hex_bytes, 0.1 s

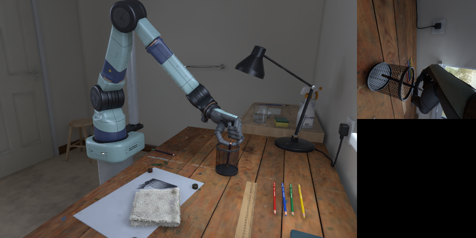R 176 284 720, -7 67 -74, 100 0 -9, 0, tips 18 35 106, 19 53 108, 6 45 63, -10 43 56, -22 42 51. Camera 392, 0 25 97, 100 1 0

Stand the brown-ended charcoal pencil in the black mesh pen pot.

800800800800800800F828017D980D7FC826800800800800800800800800800800
